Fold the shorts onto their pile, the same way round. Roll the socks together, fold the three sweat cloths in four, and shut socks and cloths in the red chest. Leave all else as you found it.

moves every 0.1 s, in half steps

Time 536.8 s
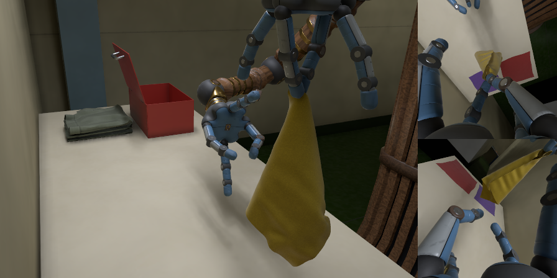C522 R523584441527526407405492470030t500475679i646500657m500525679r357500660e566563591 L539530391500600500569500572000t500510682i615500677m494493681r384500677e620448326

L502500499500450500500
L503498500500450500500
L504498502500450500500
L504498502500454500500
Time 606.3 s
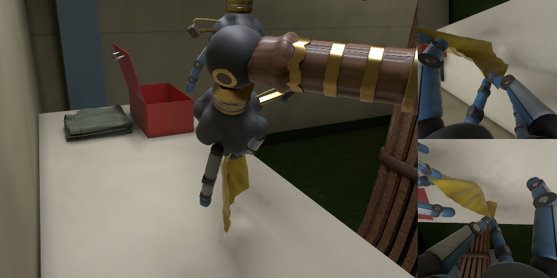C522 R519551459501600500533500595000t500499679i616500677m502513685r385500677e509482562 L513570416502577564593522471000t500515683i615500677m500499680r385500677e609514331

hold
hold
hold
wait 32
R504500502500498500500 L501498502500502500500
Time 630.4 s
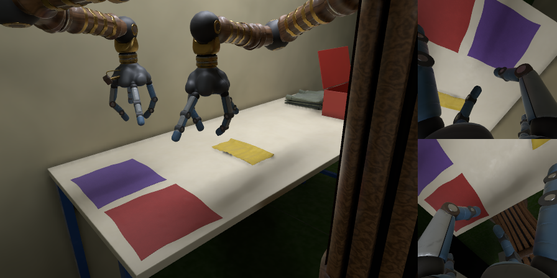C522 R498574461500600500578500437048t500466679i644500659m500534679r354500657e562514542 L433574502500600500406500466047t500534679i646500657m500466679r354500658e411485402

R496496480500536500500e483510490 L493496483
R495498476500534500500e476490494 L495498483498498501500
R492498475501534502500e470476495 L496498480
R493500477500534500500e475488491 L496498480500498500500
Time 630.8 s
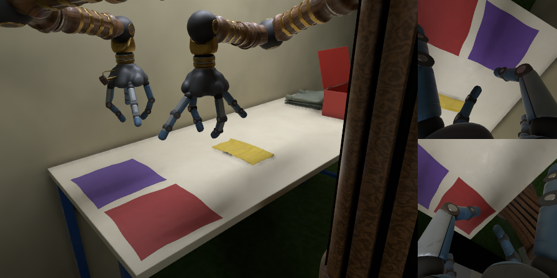C522 R496574456500600500558500418048t500466679i644500659m500534679r354500657e557513540 L431574498500600500406500465047t500534679i646500657m500466679r354500658e410485398

R495500476500534500500 L499498481
R494498474500534500500 L500498483500498500500
R495498476500534500500 L499498481
R493500477500534500500e478496489 L497500482500498500500
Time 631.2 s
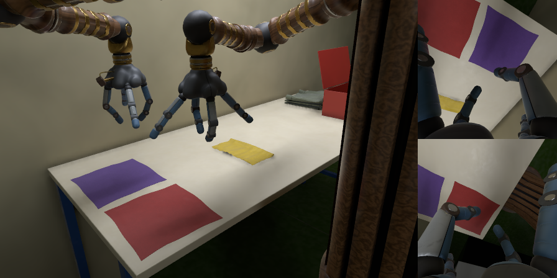C522 R494574451501600500534500406048t500466679i644500659m500534679r354500657e552515536 L430574494500600500407500464047t500534679i646500657m500466679r354500658e409485394

R492500475500536500500e473474496 L497500482500498500500
R494498474500536500500e475486493 L497498482500498500500
R495498476500534500500e484508487 L496496480
R495498476498534501500e487516484 L497496482500498500500
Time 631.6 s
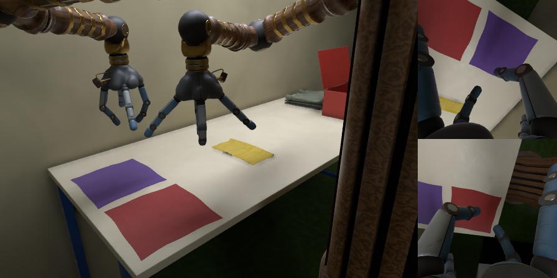C522 R492574446501600500507500400048t500466679i644500659m500534679r354500657e546513534 L429574490500600500407500462047t500534679i646500657m500466679r354500658e407485390

R495498476501534502500e485514484 L500498483
R495500476501534502500e480496489 L499500481498498501500
R493504477500534500500e475478493 L502502478
R493506477500532500500e479490491 L509506475500498500500e496500484
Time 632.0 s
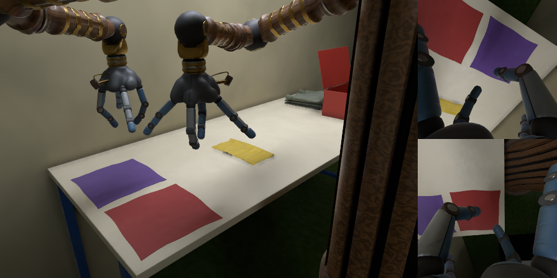C522 R490575441500600501480501402048t500466679i644500659m500534679r354500657e541512531 L428574486500600500408500461047t500534679i646500657m500466679r354500658e407485386

R495508476498530501500e488510486 L512508471
R497508475498530501500 L510508472500498500500
R495508476500532500500 L513508473
R493508477500532500500 L513508473
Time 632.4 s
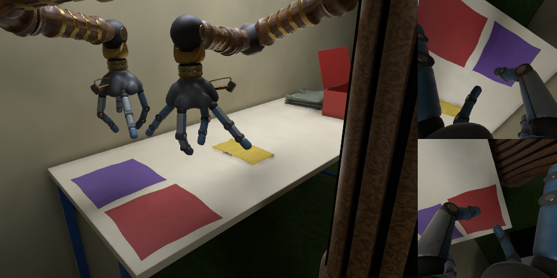C522 R488577435501600500456500410048t500466679i644500659m500534679r354500657e537516526 L430577480500600500408500460047t500534679i646500657m500466679r354500658e406485381

R495508476500532500500 L510508472500498500500
R495508476501532502500 L510508472
R495510476501530502500 L510508472
R495508476500530500500e489514483 L512508471
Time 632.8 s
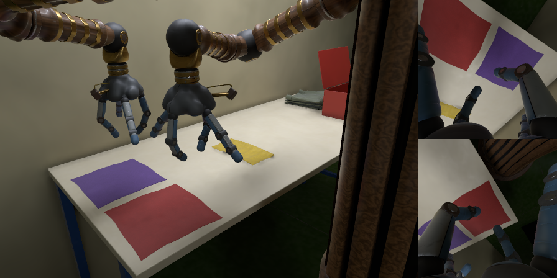C522 R486579430501600500436501423048t500466679i644500659m500534679r354500657e535521521 L432579473500600501409500459047t500534679i646500657m500466679r354500658e405486375

R495508476500532500500e485498489 L510508472497498499500
R495508476501532502500e479482491 L510506472
R495508476498532501500e483490490 L511506474500498500500
R496508478498528501500 L511508474
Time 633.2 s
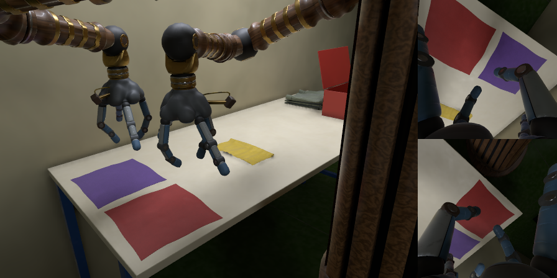C522 R485581425501600500419500442048t500466679i644500659m500534679r354500657e530519518 L434581467500600500409500458047t500534679i646500657m500466679r354500658e405487371

R497504486500516500500 L509504484
R500500496500506500500
hold
hold
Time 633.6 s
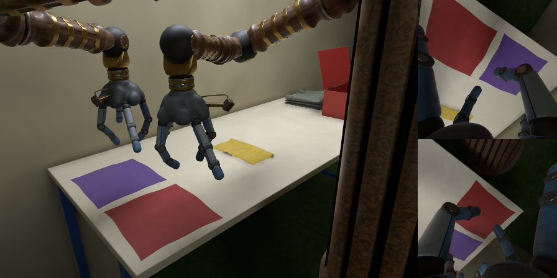C522 R484581424501600500416501446048t500466679i644500659m500534679r354500657e529521516 L434581466500600500409500458047t500534679i646500657m500466679r354500658e405488369

hold
hold
R495524493501502502500 L508526493e502512506
R488552487501508502500 L513552490500502500500
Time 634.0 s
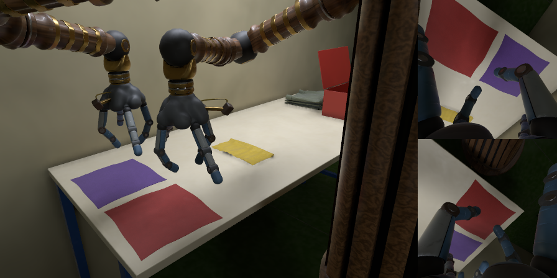C522 R483585423500600500415500447048t500466679i644500659m500534679r354500657e529521515 L435585465500600500409500458047t500534679i646500657m500466679r354500658e405489369

R485562484500510500500 L516560491
R484560487500510500500 L517560489500502500500
R483560485498508501500 L517560489501504502500
R483560485499508503500e501524480 L518558491e506532504
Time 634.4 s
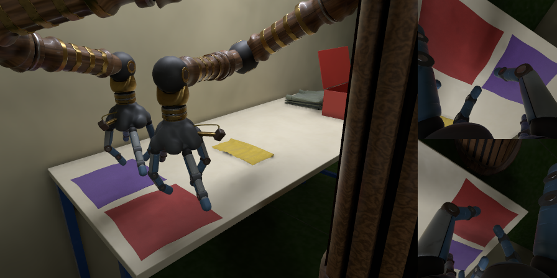C522 R479599419501600500412501453048t500466679i644500659m500534679r354500657e529529510 L438599463500600500408500460047t500534679i646500657m500466679r354500658e406497369

R486560486501510502500e498522479 L517558489500502500500e507532506
R487558488501508502500e500524478 L515558490500502500500e508534503
R492552490499504503500e505524485 L512552491
R501546497e510520492 L510546492
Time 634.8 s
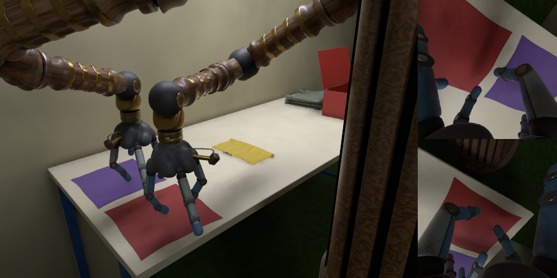C522 R476612417501600500409501458048t500466679i644500659m500534679r354500657e529534506 L440612461500600500408500461047t500534679i646500657m500466679r354500658e407504370

R504542500e511518496 L510542492
R504542500e509516494 L510542494
R503542501 L508542493
R501540502 L508540493
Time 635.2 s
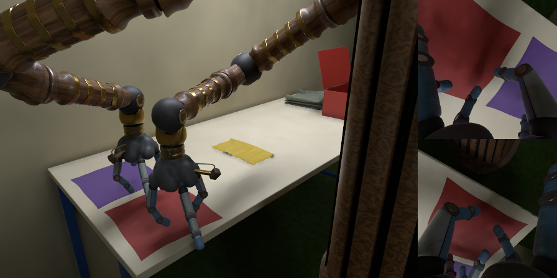C522 R476622417500600500409500458048t500466679i644500659m500534679r354500657e531538504 L442622460500600500408500461047t500534679i646500657m500466679r354500658e409510370

R502532499 L505530496
R504520499 L504520499
R503514501 L504514499
R503514501 L502514499
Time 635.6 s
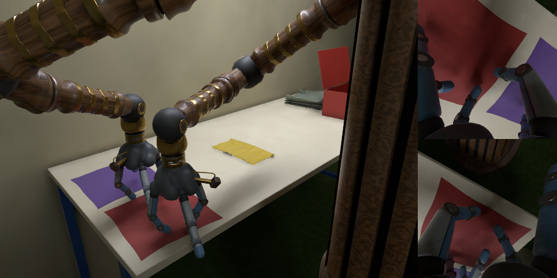C522 R476627417500600500409500458048t500466679i644500659m500534679r354500657e533540503 L442627459500600500408500461047t500534679i646500657m500466679r354500658e410513370

R504514499 L502514499
R504514499 L503512501
R502508499 L503506501
hold
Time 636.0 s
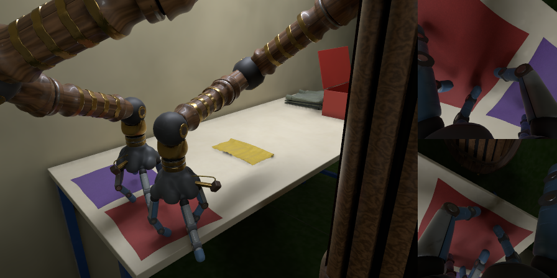C522 R476629417500600500409500458047t500466678i644500659m500533678r354500657e533541502 L442629459500600500408500461047t500533679i646500657m500466679r354500658e411515370

R503502501
Rt500500501
Rt500502501m500498501 Lt500498500m500503500
Rt500504501m500496501 Lt500495500m500505500
Rt500505500
Rt500505500m500495500 Lt500496500m500505500
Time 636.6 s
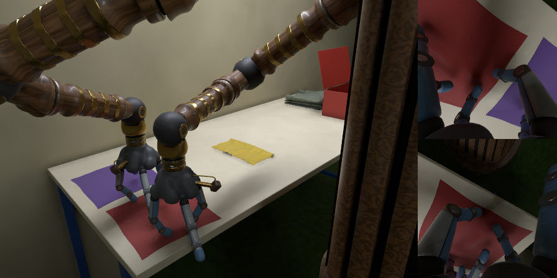C522 R476629417500600500409500458040t500470679i644500659m500530679r354500657e533541502 L442629459500600500408500461039t500529678i646500657m500470679r354500658e411515370

Rt500505500m500495500 Lt500496500m500505500
Rt500504500m500495500 Lt500496500
Rt500504500m500495500 Lt500496500m500504500
Rt500504500m500495500 Lt500496500m500504500
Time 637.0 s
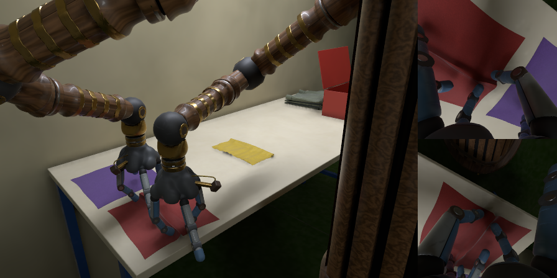C522 R476629417500600500409500458028t500477678i644500659m500524679r354500657e533541502 L442629459500600500408500461029t500524678i646500657m500475679r354500658e411515370

Rm500496500 Lm500504500
Rt500503501m500496501 Lt500497501m500504501
Rt500503501m500496501 Lt500497501m500504501
Rt500503501m500496501 Lt500496500m500504500
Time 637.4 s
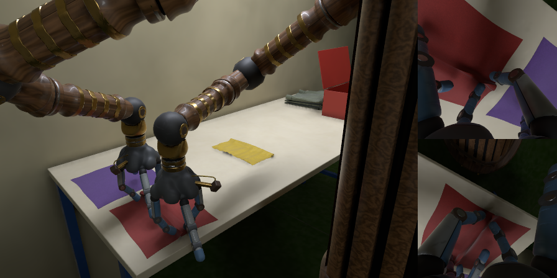C522 R476629417500600500409500458017t500481679i644500659m500518679r354500657e533541502 L442629459500600500408500461020t500520679i646500657m500480679r354500658e411515370

Rt500504500m500495500 Lt500495500m500505500
Rt500505500m500495500 Lt500495500m500505500
Rm500495500 Lm500505500
Rt500504500m500495500 Lt500496500m500505500
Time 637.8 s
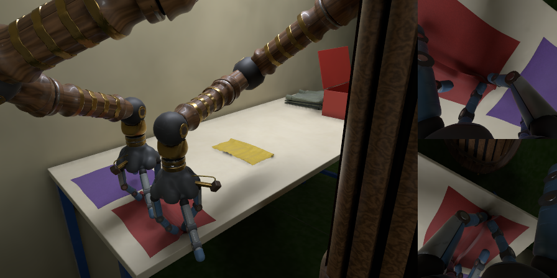C522 R476629417500600500409500458005t500487678i644500659m500512679r354500657e533541502 L442629459500600500408500461008t500514679i646500657m500486679r354500658e411515370

Rt500504500m500496500 Lt500496500m500505500
Rt500504500m500496500 Lt500496500m499505500
Rt500504500m500494502 Lt500496500m499505500
Rt500504498m500494497 Lt500496500m499506502
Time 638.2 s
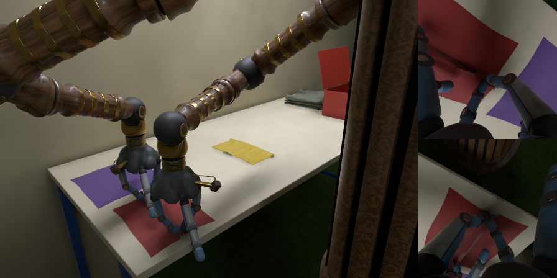C522 R476629417500600500409500458000t500489680i644500659m500509680r354500657e533541503 L442629459500600500408500461000t500510679i646500657m501491679r354500658e411515370

Rt500514492i498500501m500481488r504500504 Lm499504502
Rt500524486i495500504m500471478r507500506 Lt500489495i498500502m499514492r502500502
Rt500525484i492500507m500467475r508500506 Lt500479488i495500505m499525483r507500506
Ri493500505r508500506 Lt500473482i491500508m499535474
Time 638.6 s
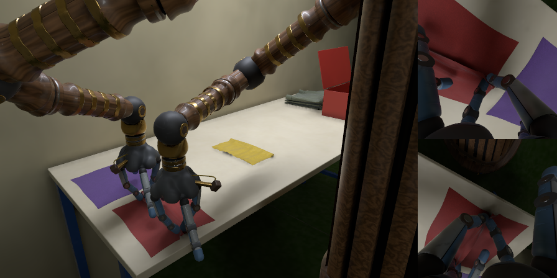C522 R476629417500600500409500458000t500490680i637500666m500508680r360500663e533541503 L442628459500600500408500461000t500511681i645500659m501492681r356500659e411515370

Ri495500504r508500506 Lt500474483i491500507r508500506
Ri495500503r508500505 Li492500506m499535475r508500506
Ri493500504r508500505 Li492500506r508500506
Ri495500503r508500505 Li492500505r508500505
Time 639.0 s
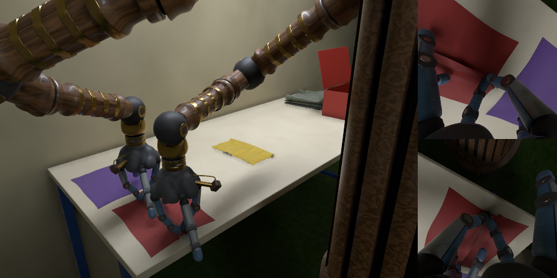C522 R476629417500600500409500458000t500490680i629500670m500508680r370500669e533541503 L442628459500600500408500461000t500511681i634500667m501493681r366500667e411515370

Ri494500504r508500505 Li492500505r508500505
Ri493500504r508500505 Li494500504r508500505
Ri495500503r509500504 Li493500504r508500505
Ri498500501r507500504 Lr509500505
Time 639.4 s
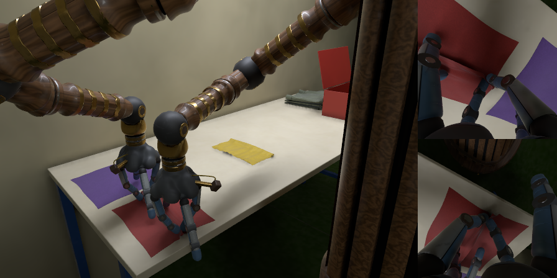C522 R476629417500600500409500458000t500490680i622500675m500508680r379500674e533541503 L442628459500600500408500461000t500511681i626500673m501493681r375500673e411515370

Ri499500500r506500503 Li497500502
Li497500501
Ri498500500 Lr504500501
Ri497500501 Li499500500r503500501
Ri496500502 Li497500501
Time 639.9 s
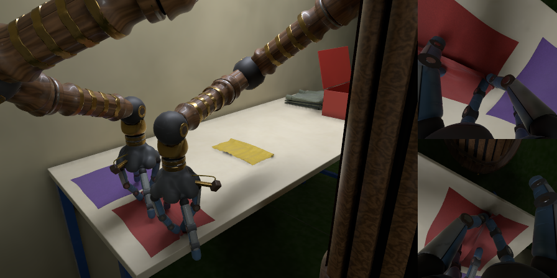C522 R476629417500600500409500458000t500490680i619500675m500508680r384500677e533541503 L442628459500600500408500461000t500511681i621500675m501493681r384500677e411515370

Ri496500502 Li496500502
hold
Li497500501
hold
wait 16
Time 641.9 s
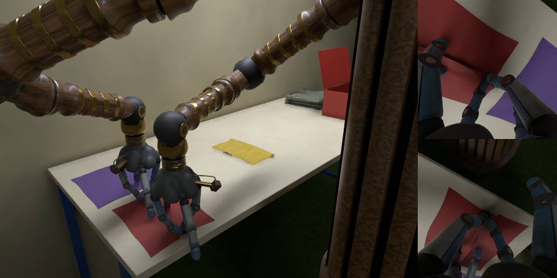C522 R476629417500600500409500458000t500490680i616500677m500508680r384500677e533541503 L442628459500600500408500461000t500511681i616500677m501492681r384500677e411515370

R503496501 L502496499
R503486501 L502486499
R502478499e493486503 L503478501
R504474499 L504474500
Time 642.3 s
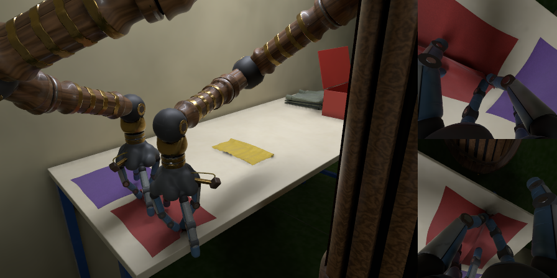C522 R476626417500600500409500458000t500490680i616500677m500508680r384500677e533540503 L442626459500600500408500461000t500511681i616500677m501492681r384500677e410513370

R504476499 L504474499
R502476499 L504474499
R503466501 L502468499
R503458501 L501460502
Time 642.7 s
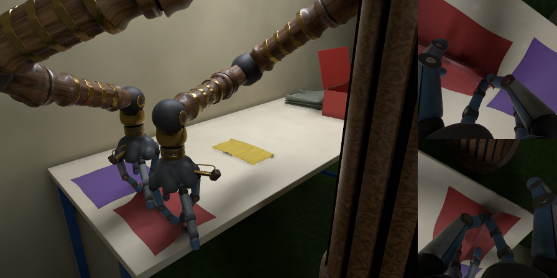C522 R476620417500600500409500458000t500490680i616500677m500508680r384500677e532538504 L442620459500600500408500461000t500511681i616500677m501492681r384500677e409510369

R500456500 L501454502e491470504
R502456499e488478507 L503454501
R503454501 L503454501
R501454502 L501454502
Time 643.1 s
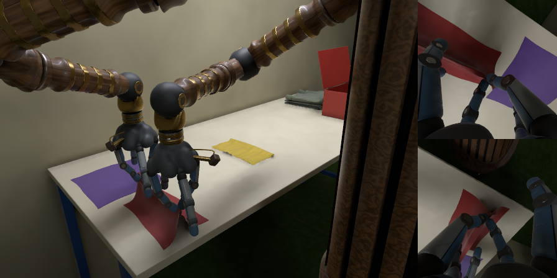C522 R476610418500600500409500458000t500490680i616500677m500508680r384500677e530534506 L442610459500600500408500461000t500511681i616500677m501492681r384500677e407503368

R503454501 L501454502
R501456504 L503456501
R509464512 L509464512
R516472519 L517472521
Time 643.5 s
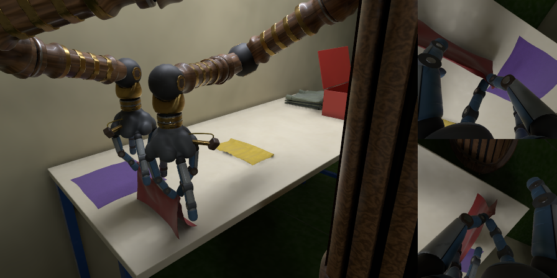C522 R476601419500600500409500458000t500490680i616500677m500508680r384500677e529531508 L442601461500600500408500461000t500511681i616500677m501492681r384500677e406499368

R521476526e510486526 L521474526
R519476527 L521474526
R520476524 L519474527
R520478524 L521476526
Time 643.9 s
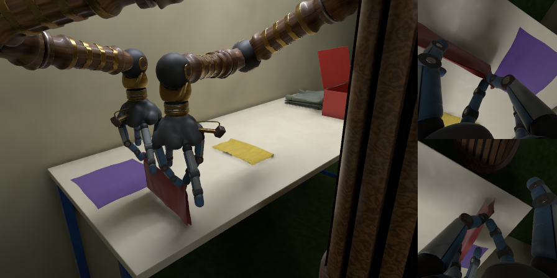C522 R480596424500600500409500458000t500490680i616500677m500508680r384500677e532528514 L446595467500600500408500461000t500511681i616500677m501492681r384500677e406497374

R525486531 L525488529e505498539
R530496537 L529496536e507502545
R533500539 L533500540e509506550
R535500538 L535500540
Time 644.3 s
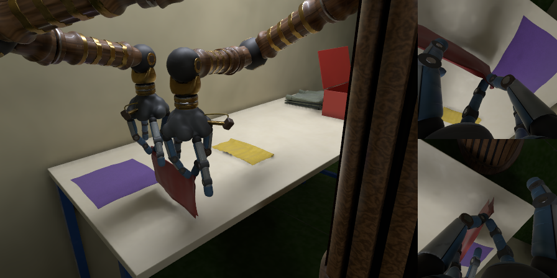C522 R486594432500600499409499458000t500490680i616500677m500508680r384500677e539528521 L452594474500600500408500461000t500511681i616500677m501492681r384500677e408497384

R535502538 L535500538
R532502537 L532500537
R532500537e538492530 L532500537
R533500539e539488532 L532500537
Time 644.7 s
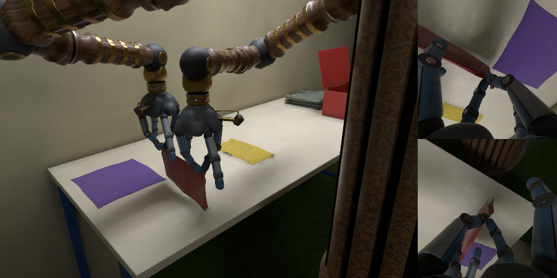C522 R492595440500600500409500458000t500490680i616500677m500508680r384500677e548527528 L459594483500600500408500461000t500511681i616500677m501492681r384500677e411499394

R533500539 L533500539
R533500539 L535500538
R533500539 L535500538
R531500535 L531500535e517500543
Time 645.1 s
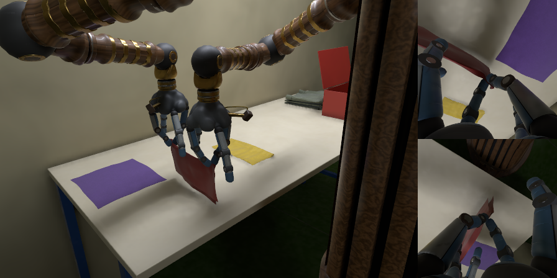C522 R499595449500600499409500458000t500490680i616500677m500508680r384500677e558526535 L466595491500600499408500461000t500511681i616500677m501492681r384500677e414501404

R519500520 L519500520e511498528
R507500506 L507498506
hold
hold
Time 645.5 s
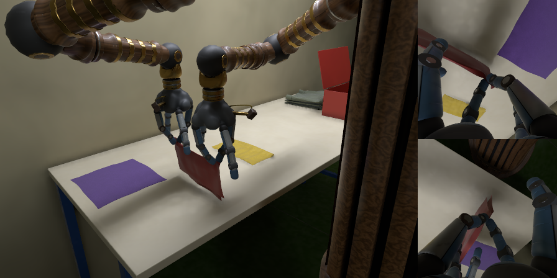C522 R502595452500600499409500458000t500490680i616500677m500508680r384500677e562526537 L468595494500600500408500461000t500511681i616500677m501492681r384500677e416501407

hold
hold
hold
R503500501
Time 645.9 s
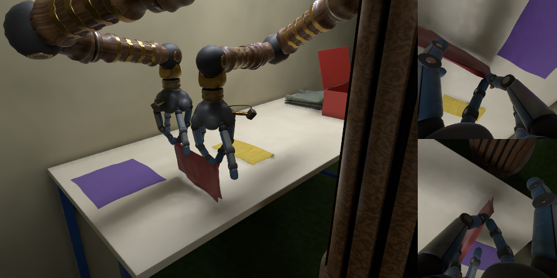C522 R501595452500600500409500458000t500490680i616500677m500508680r384500677e562526537 L468595494500600500408500461000t500511681i616500677m501492681r384500677e416501407

hold
hold
hold
hold
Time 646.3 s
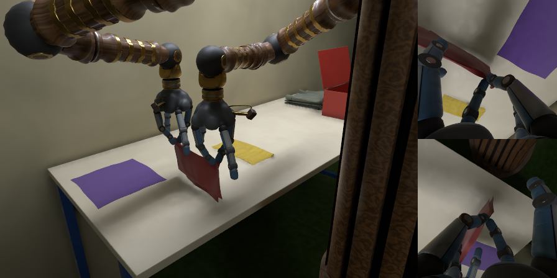C522 R502595452500600500409500458000t500490680i616500677m500508680r384500677e562526537 L468595494500600500408500461000t500511681i616500677m501492681r384500677e416501407

hold
hold
hold
hold
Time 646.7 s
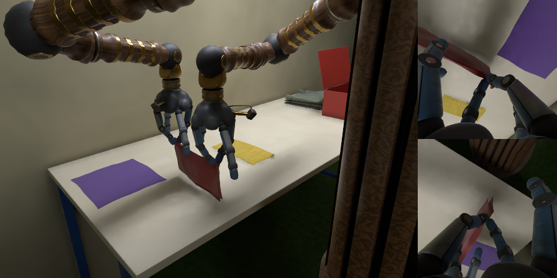C522 R502595452500600500409500458000t500490680i616500677m500508680r384500677e562526537 L468595494500600500408500461000t500511681i616500677m501492681r384500677e416501407

hold
hold
hold
hold
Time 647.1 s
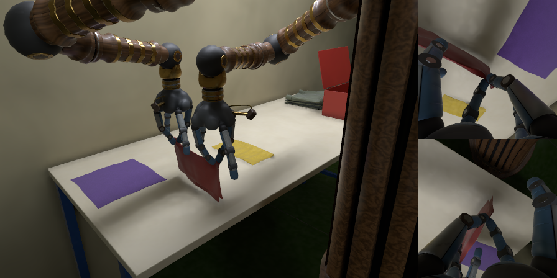C522 R502595452500600500409500458000t500490680i616500677m500508680r384500677e562526537 L468595494500600500408500461000t500511681i616500677m501492681r384500677e416501407

hold
hold
R509508505 L509510505
R517520510 L517522510
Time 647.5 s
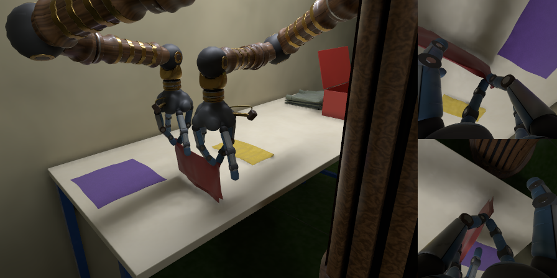C522 R502597453500600500409500458000t500490680i616500677m500508680r384500677e563526537 L469596495500600500408500461000t500511681i616500677m501492681r384500677e416501408

R520526513 L520526513
R521524515 L523524514
R524520516499500503500 L526520516499500503500
R526516517498502505500 L526516517498500505500
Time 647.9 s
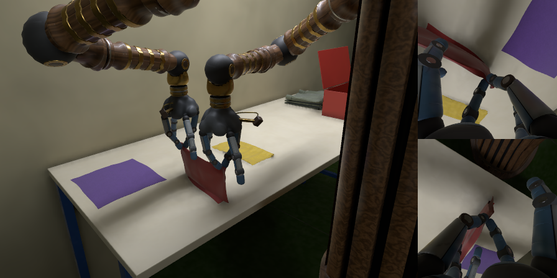C522 R507602457499600499409499458000t500490680i616500677m500508680r384500677e570528539 L473602499499600499408499461000t500511681i616500677m501492681r384500677e420505413

R530514520498502505500e548494517 L530514520499500507500
R530514520498500505500 L530514520500500506500
R528514521498500505500 L527514519500500504500
R527514519498500505500 L527514519498500505500
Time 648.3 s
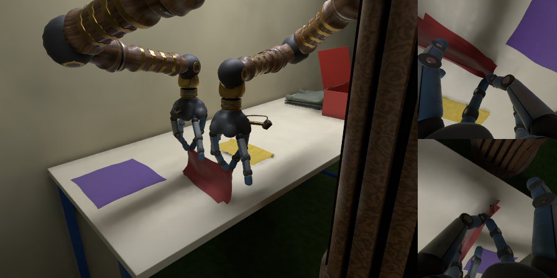C522 R513605462495600497409494458000t500490680i616500677m500508680r384500677e581527543 L479605503495600497408494461000t500511681i616500677m501493681r384500677e425507421

R527514519 L529514519498500505500e530502542
R530516520498500505500 L527516519499500507500
R529520519497500508500 L527518519499502509500
R529524519496500510500 L529522519497500510500
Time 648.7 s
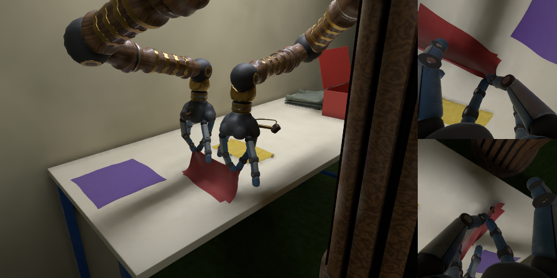C522 R519610466490599495410489458000t500490680i616500677m500508680r384500677e594526545 L485609508489599496408489462000t500511681i616500677m501493681r384500677e432508430

R527526519496500510500 L527526519496500512500
R528526521494500511500 L527526519494500513500
R527526519494500513500 L529526519496500512500
R529526519494500513500 L528526517496500512500
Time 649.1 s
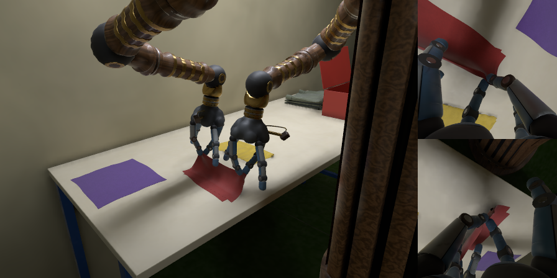C522 R525616471481598491411479459000t500490680i616500677m500508680r384500677e611526546 L491616513480598491410479462000t500511681i616500677m501493681r384500677e443511441

R528526517496500510500 L526526517496500512500
R526526517496500510500 L526526517496500512500e559508545
R527526519494500513500 L526526517496500512500
R528526521494500513500 L527526519496502512500
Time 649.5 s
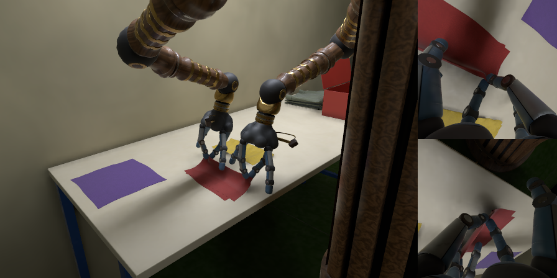C522 R530622476472595487414469460000t500490680i616500677m500508680r384500677e627524544 L496622517471595487412469463000t500511681i616500677m501493681r384500677e455513450

R527528519494500511500 L529526519496502512500
R525526518496500510500 L526524516498500512500
R516514509 L514512509499500507500
R504502500499500503500
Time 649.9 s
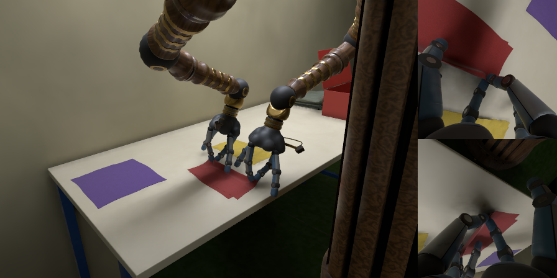C522 R535626479466593484416463461000t500490680i616500677m500509680r384500677e639522542 L501626521465592485415462464000t500511681i616500677m501493681r384500677e467516456

hold
hold
R501500497
hold
